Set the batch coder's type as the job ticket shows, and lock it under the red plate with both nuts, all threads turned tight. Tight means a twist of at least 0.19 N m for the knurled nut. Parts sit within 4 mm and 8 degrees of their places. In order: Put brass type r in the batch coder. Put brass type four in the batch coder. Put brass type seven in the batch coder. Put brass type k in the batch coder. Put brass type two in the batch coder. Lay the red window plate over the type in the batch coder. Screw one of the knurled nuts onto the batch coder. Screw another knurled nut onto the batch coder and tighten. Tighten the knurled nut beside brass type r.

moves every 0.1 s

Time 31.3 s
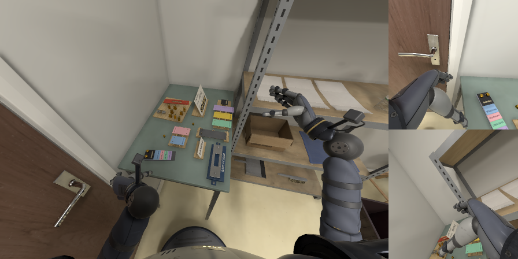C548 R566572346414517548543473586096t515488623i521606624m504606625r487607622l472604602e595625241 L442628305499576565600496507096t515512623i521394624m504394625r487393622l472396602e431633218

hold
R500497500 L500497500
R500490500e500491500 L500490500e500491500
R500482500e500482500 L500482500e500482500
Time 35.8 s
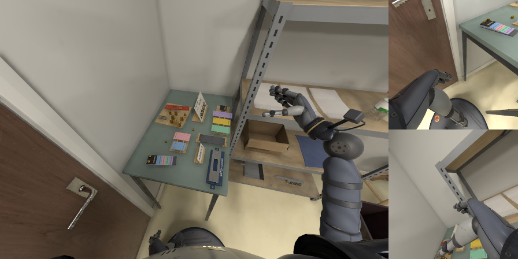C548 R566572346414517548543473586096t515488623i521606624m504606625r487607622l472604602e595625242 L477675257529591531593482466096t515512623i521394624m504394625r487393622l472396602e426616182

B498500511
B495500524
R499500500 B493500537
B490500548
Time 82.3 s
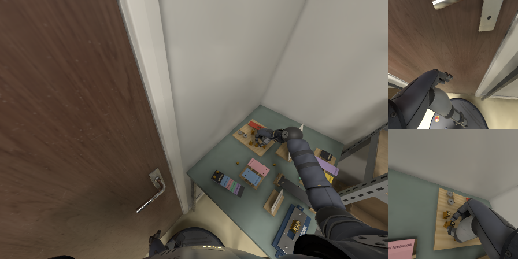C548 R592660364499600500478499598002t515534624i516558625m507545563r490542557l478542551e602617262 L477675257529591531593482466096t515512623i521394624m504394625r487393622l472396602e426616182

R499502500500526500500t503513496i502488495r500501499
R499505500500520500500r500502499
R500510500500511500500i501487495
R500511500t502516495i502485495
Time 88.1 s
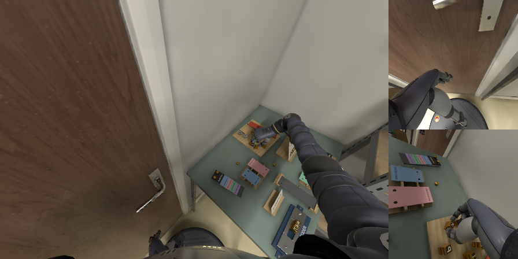C548 R592665364500600500400500506009t515530624i515563625m506544574r490540566l478539559e597598294 L477675257529591531593482466096t515512623i521394624m504394625r487393622l472396602e426616182

Ri500495500
Rt500504500
Rt500502499i500497499
Rt501509497i501491496m500500498r500500498l501501498
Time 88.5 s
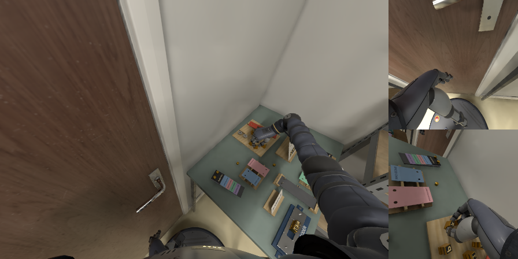C548 R592665364500600500400500506005t515532624i515560626m506544574r490540566l478539559e597598294 L477675257529591531593482466096t515512623i521394624m504394625r487393622l472396602e426616182

Rt502516494i503484493m500500497r500500497
Rt502518494i503483493l501501497
R500498500t502518494m500500497r500500497
R500488500500503499500m500500497r500500497l500500498
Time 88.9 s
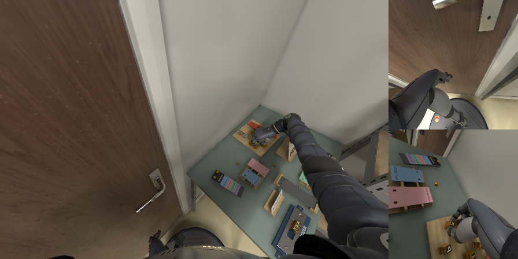C548 R592665364500600500400500506003t515533624i516558624m507544571r490540563l479540557e597598294 L477675257529591531593482466096t515512623i521394624m504394625r487393622l472396602e426616182

R500478500500506498500m500500497l500500498
R500473496499514496500m500500497r500500497l500500498
R500472491499522494500
R499479480498527493500m500500497r500501497l500501498
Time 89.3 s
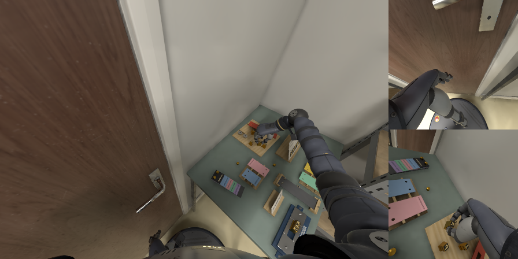C548 R592653361507600498405508531003t515533624i516558624m507544568r490540560l479540554e604602283 L477675257529591531593482466096t515512623i521394624m504394625r487393622l472396602e426616182

R499488471497529493500
R499493465496530493500m500500497r500501497l500501498
R500494461495529494500
R500495453497520496500m500500497r500501498l500501498
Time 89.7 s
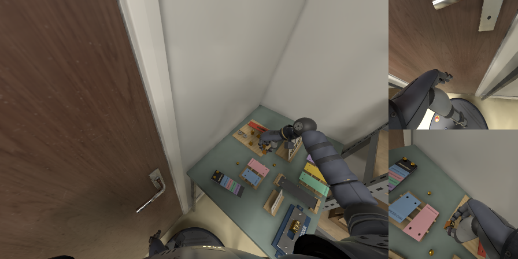C548 R593650345515598487428519567003t515533624i516558624m507544565r490541557l478541552e614606262 L477675257529591531593482466096t515512623i521394624m504394625r487393622l472396602e426616182

R501495445499509499500e519496445
R501494440499503500500e517492443
R502494438m500501499r499502499e513489442
R501496438e507489441
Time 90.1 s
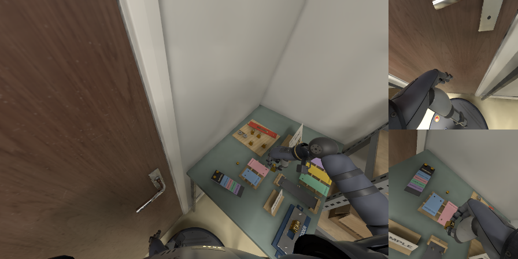C548 R593647318515598486432520570003t515533624i516558624m507545563r490543556l478542551e622602237 L477675257529591531593482466096t515512623i521394624m504394625r487393622l472396602e426616182

R501499439e498491439
R501500439e490493438
R502500439e482493437
R502501438
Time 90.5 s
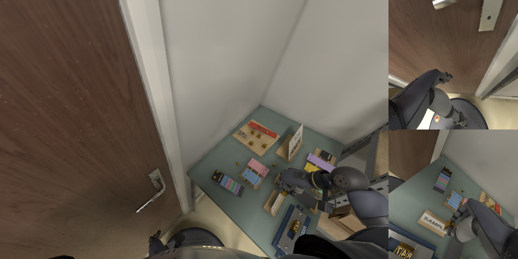C548 R594647292515598486432520570004t515533624i516558624m507545562r490543555l478542551e618599209 L477675257529591531593482466096t515512623i521394624m504394625r487393622l472396602e426616182

R502502438e465493437
R502506442e450505443
R502511447e438513454
R501518460e444513470
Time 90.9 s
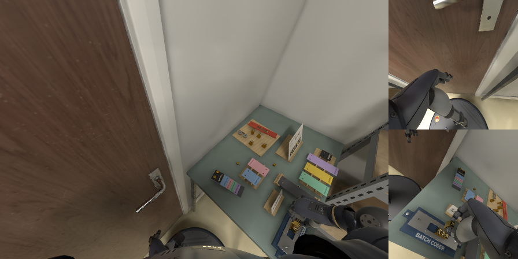C548 R595650268515598486432520570004t515533624i516558624m507545562r490543555l478542551e597599184 L477675257529591531593482466096t515512623i521394624m504394625r487393622l472396602e426616182

R500524474e457513485
R500524487e470516497
R500519496e483513502
R500511500e494506503
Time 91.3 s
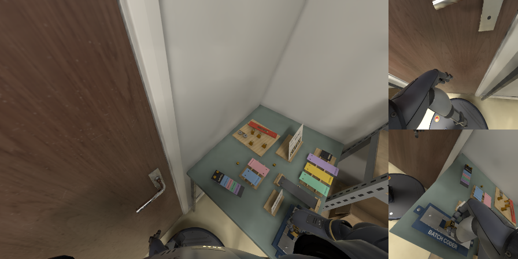C548 R595659262514598486431520570004t515533624i516558624m507545562r490543555l478542551e583604180 L477675257529591531593482466096t515512623i521394624m504394625r487393622l472396602e426616182

hold
hold
hold
hold
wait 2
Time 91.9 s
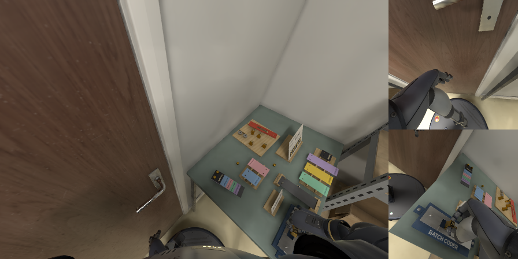C548 R595659262514598486431520570004t515533624i516558624m507545562r490543555l478542551e583605181 L477675257529591531593482466096t515512623i521394624m504394625r487393622l472396602e426616182

R501502501501501500500
R502505501
R502505501501501501500
R501503501
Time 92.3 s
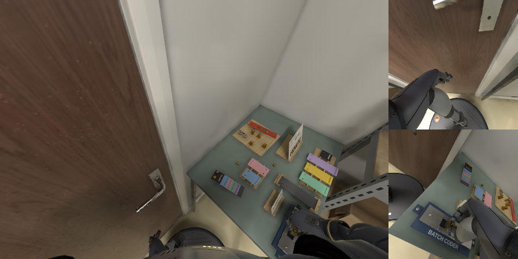C548 R596661263514598487432519571004t515533624i516558624m507545562r490543555l478542551e582605181 L477675257529591531593482466096t515512623i521394624m504394625r487393622l472396602e426616182

R499502502
R498502502502500502500
R501501500506500506500
R503501497509500509500
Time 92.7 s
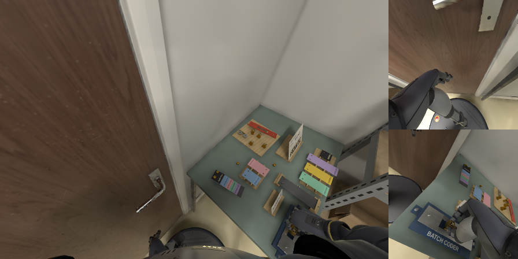C548 R596662263509599491431513572004t515533624i516558624m507545562r490543555l478542551e581606181 L477675257529591531593482466096t515512623i521394624m504394625r487393622l472396602e426616182

R503503497508500508500
R503504498506500506500
R502504499504500503500
R501504500502500502500
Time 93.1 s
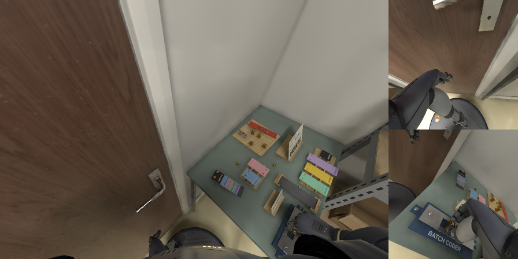C548 R597663263500600500431500572004t515533624i516558624m507545562r490543555l478542551e579605179 L477675257529591531593482466096t515512623i521394624m504394625r487393622l472396602e426616182

hold
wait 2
Rt501509497i501492497
Rt501500500i500499500
Rt500498500i500502500
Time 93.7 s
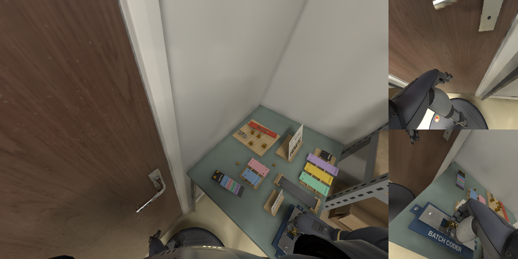C548 R597664263499600501431499572005t515532624i516559625m507545562r490543555l478542551e579606180 L477675257529591531593482466096t515512623i521394624m504394625r487393622l472396602e426616182

Rt500497500i500503500
Rt500497500i500504500
Rt500497500
Rt500497500i499503500m500499503r500498502l500499502
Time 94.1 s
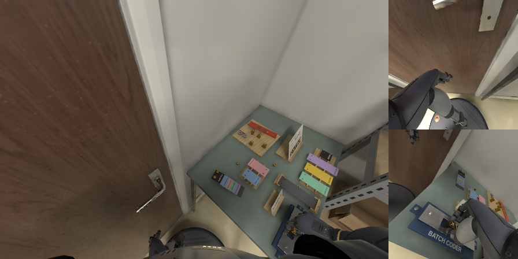C548 R597664263499600501431499572010t515529624i516563625m507545562r490543555l478542551e579606180 L477675257529591531593482466096t515512623i521394624m504394625r487393622l472396602e426616182

Ri499503500m500498507r500499504l500499503
Ri499503500m499499508r500498507l501498506
Rt500499501i500503501m499500507l501499503
Rr500499503
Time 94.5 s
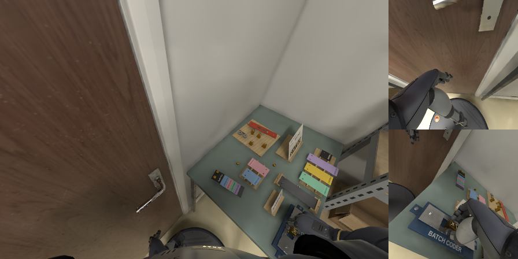C548 R597664263499600501431499572014t515526624i515568625m506543571r490541562l478540556e579606180 L477675257529591531593482466096t515512623i521394624m504394625r487393622l472396602e426616182

Rm500500503r500500502l500500502
R500493500m500500502r500500502
R500482500500501500500m500500502
R500472509500503500500m500500502r500500502l500500502
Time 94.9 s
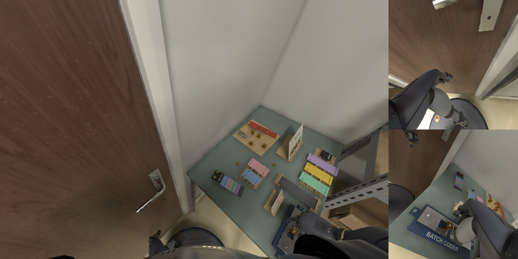C548 R597660263499600501431499573014t515526625i515568626m506543573r490541564l478540557e579604179 L477675257529591531593482466096t515512623i521394624m504394625r487393622l472396602e426616182

R500464523500506500500
R499468539500509500500l501500501e519513522
R499481553500510500500r500499501e522523536
R499492562500510500500l501499501e524526546
